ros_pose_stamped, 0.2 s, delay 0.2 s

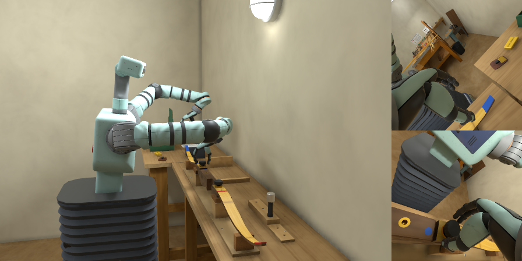R 409 54 137, -1 -1 -100, -89 45 1, 44, tips 12 11 104, 18 67 105, 3 67 105. L 409 476 218, 1 0 -100, 100 -1 1, 58, tips 13 -4 105, 17 -74 105, 3 -75 106. Base. Camera 88 -1505 583, 18 97 -18, 98 -19 -1
right_pose: {position: {x: 0.4092, y: 0.0545, z: 0.1366}, orientation: {x: 0.523, y: -0.852, z: 0.000, w: 0.005}}
right_gripper: {position: 0.0439}
right_thumb: {thumb_x: 0.0123, thumb_y: 0.0107, thumb_z: 0.1044}
right_index: {index_x: 0.0179, index_y: 0.0671, index_z: 0.1052}
right_middle: {middle_x: 0.0029, middle_y: 0.0674, middle_z: 0.1053}
left_pose: {position: {x: 0.4092, y: 0.4758, z: 0.2176}, orientation: {x: 0.712, y: 0.702, z: 0.005, w: 0.002}}
left_gripper: {position: 0.0582}
left_thumb: {thumb_x: 0.0130, thumb_y: -0.0037, thumb_z: 0.1046}
left_index: {index_x: 0.0172, index_y: -0.0741, index_z: 0.1052}
left_middle: {middle_x: 0.0030, middle_y: -0.0749, middle_z: 0.1057}
base: {forward: 0.0000, left: 0.0000, turn_left: 0.000}

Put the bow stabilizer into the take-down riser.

right_pose: {position: {x: 0.4128, y: 0.0476, z: 0.1546}, orientation: {x: 0.619, y: -0.785, z: 0.001, w: 0.007}}
right_gripper: {position: 0.0443}
right_thumb: {thumb_x: 0.0126, thumb_y: 0.0109, thumb_z: 0.1044}
right_index: {index_x: 0.0178, index_y: 0.0678, index_z: 0.1052}
right_middle: {middle_x: 0.0030, middle_y: 0.0679, middle_z: 0.1053}
left_pose: {position: {x: 0.4093, y: 0.4758, z: 0.2176}, orientation: {x: 0.712, y: 0.702, z: 0.005, w: 0.002}}
left_gripper: {position: 0.0584}
left_index: {index_x: 0.0172, index_y: -0.0738, index_z: 0.1051}
left_middle: {middle_x: 0.0030, middle_y: -0.0750, middle_z: 0.1057}
base: {forward: 0.0000, left: 0.0002, turn_left: 0.000}
